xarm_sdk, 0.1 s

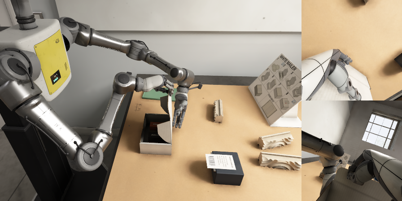R 614 61 265, 57 33 -75, 80 0 61, 0, tips 17 44 134, 25 57 136, 7 56 135, -11 55 132. L 672 47 99, -22 -92 -33, -1 -34 94, 102, tips 9 8 133, 25 -110 136, 7 -110 136, -11 -111 131. Base. Camera 617 -813 805, -8 82 -56, 100 9 -2
right.set_servo_cartesian([613.9, 61.4, 265.4, 141.0, -15.5, 102.1])
right.set_gripper_position(0)
right.move_thumb(17.5, 43.7, 133.5)
right.move_index(25.3, 57.3, 136.4)
right.move_middle(6.6, 56.2, 135.2)
right.move_ring(-11.4, 54.9, 131.7)
left.set_servo_cartesian([672.1, 47.4, 99.4, 109.6, 3.7, -12.3])
left.set_gripper_position(834)
left.move_thumb(9.1, 7.6, 133.4)
left.move_index(25.0, -110.1, 135.6)
left.move_middle(6.9, -110.4, 135.6)
left.move_ring(-10.8, -111.0, 131.5)
base.move(0.0, 0.0, 0.0)

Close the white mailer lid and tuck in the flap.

right.set_servo_cartesian([602.4, 63.0, 258.1, 126.9, -9.9, 102.9])
right.move_thumb(18.3, 72.0, 119.8)
right.move_index(20.4, 37.0, 127.6)
right.move_middle(6.3, 48.9, 130.9)
right.move_ring(-11.3, 49.4, 129.1)
left.set_servo_cartesian([671.7, 47.6, 99.6, 109.6, 3.8, -12.3])
left.set_gripper_position(832)
left.move_thumb(8.7, 7.2, 133.3)
left.move_index(24.9, -109.7, 135.7)
left.move_ring(-11.1, -111.0, 131.5)
base.move(0.2, 0.0, 0.0)
